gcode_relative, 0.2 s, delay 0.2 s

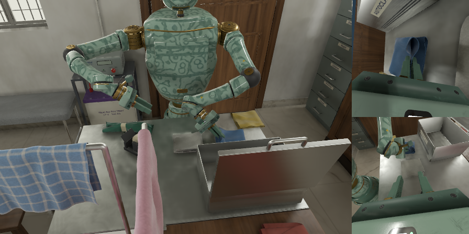R 482 -157 197, 7 82 -57, 99 1 14, 40. L 485 165 25, 43 66 -62, -10 -64 -76, 5. Base. Camera 1332 -43 769, -81 0 -59, 2 100 -3

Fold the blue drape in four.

T2 G91 G1 X-1.0 Y-9.3 Z1.8 A0.0 B0.0 C0.0 S12.9
